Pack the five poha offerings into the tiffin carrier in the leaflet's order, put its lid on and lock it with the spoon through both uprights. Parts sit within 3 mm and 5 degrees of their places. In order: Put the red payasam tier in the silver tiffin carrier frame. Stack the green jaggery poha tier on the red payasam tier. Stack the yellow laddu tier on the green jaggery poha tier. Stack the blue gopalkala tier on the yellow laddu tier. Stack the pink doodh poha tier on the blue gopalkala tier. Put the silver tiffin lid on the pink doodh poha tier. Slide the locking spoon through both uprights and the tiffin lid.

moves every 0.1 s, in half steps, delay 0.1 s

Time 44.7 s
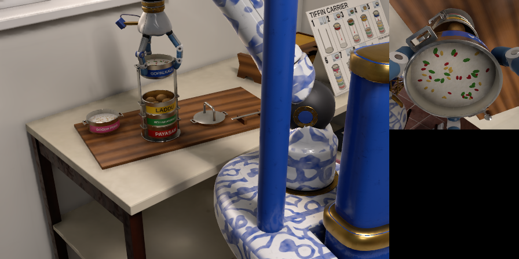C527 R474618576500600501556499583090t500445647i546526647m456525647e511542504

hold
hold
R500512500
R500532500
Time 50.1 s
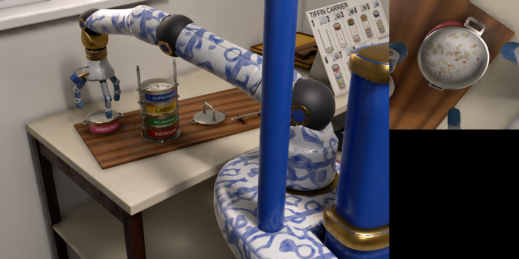C527 R431652588498600504456495589112t500436647i555532647m445532647e491584529

hold
hold
hold
hold
R500514500
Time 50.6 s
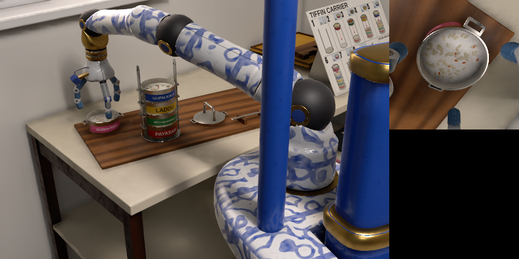C527 R430652588497600504456495589112t500436647i555532647m445532647e491584529

R500530500
R500540498
R500542498t500503500i498499500m502499500
R500540500t500509500i493496500m507496500e491518494
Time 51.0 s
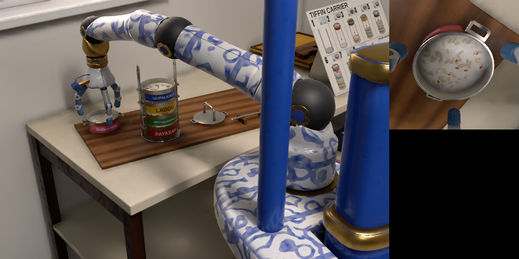C527 R430659588497600504456495590111t500437647i555532647m445532647e490586528

R500532500t500512500i490494500m510494500
R500516500i491495500m509495500
R502504500t500505500i496497500m504498500
Rt500495500i497498500m503499500
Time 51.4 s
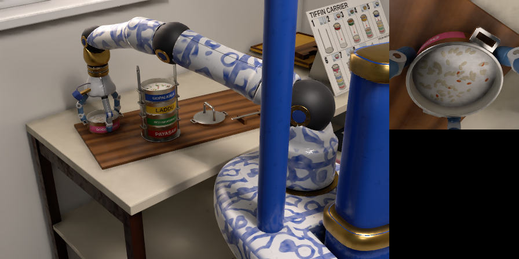C527 R430664587497600504456495589093t500446647i548528647m453527647e489588528

Rt500502500i488493499m511494499
Rt500509500i480489498m518489498
Rt500513499i478488497m521488497
hold
Rm520491497
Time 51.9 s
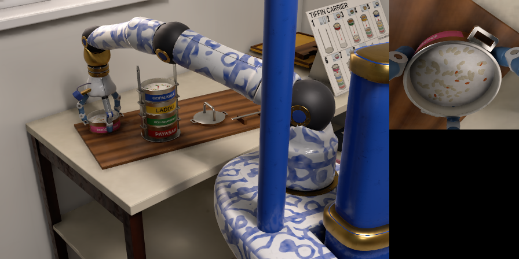C527 R431664588497600504456495589090t500445647i546525646m455525647e489588528

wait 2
R503484497
R505464495
R511438490
R517418488
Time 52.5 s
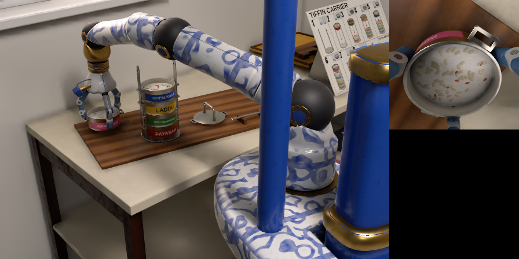C527 R431659587497600504456495589090t500445647i546525646m455525647e489585527

R520402486
R522398485
R522398485
R524396485
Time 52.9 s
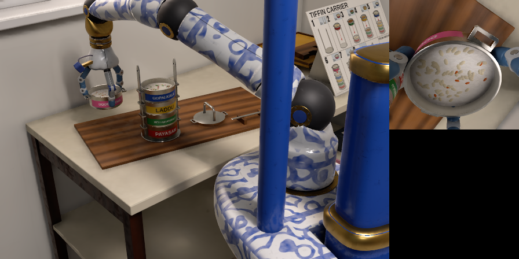C527 R436637584497600505456494589090t500445647i546525646m455525647e494569522

R528396486
R532400487
R536400488
R542404490
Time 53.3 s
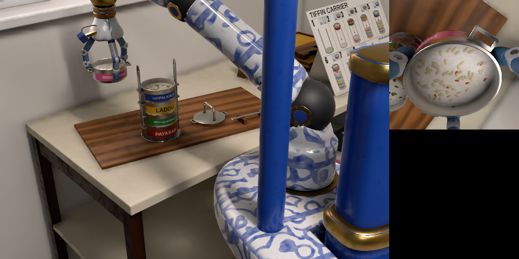C527 R441618581497600505456494590090t500445647i546525646m455525647e498561519

R551420494
R558440500
R565470506e530462481
R565498510
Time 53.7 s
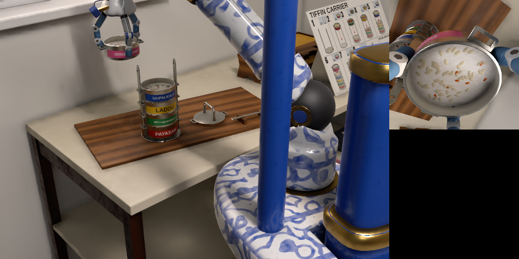C527 R454603581497600504456495590090t500445647i546525646m455525647e507550515

R553510509
R537508507
R519504505
R506500501
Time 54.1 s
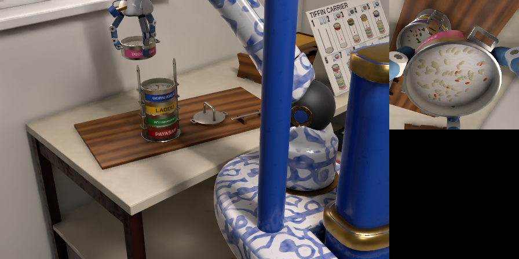C527 R462605582497600504456495590090t500445647i546525646m455525647e511546513

hold
Ri480489497m521491497
hold
hold
hold
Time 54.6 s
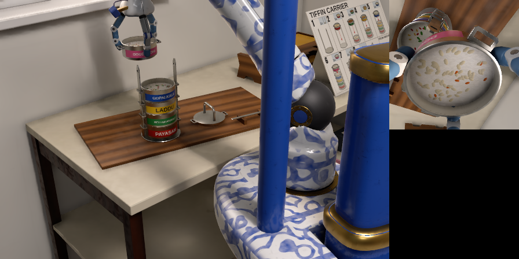C527 R462605582497600504456495590090t500445647i546525646m455525647e511546513

R517500492
R534504482
R550506473
R552512472500498498500
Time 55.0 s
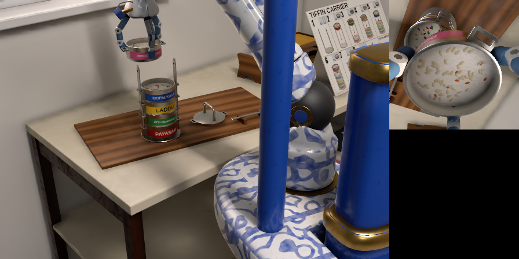C527 R468607579497600505456495590090t500445647i546525646m455525647e515541509

R538526481
R521538491
R507538496
R502528499
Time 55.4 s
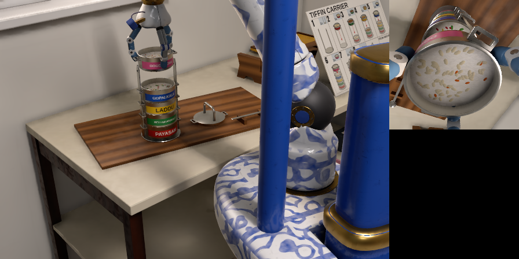C527 R474613577498600505455495589090t500445647i546525646m455525647e519538506

R500520498
R500516500
R500510500
hold
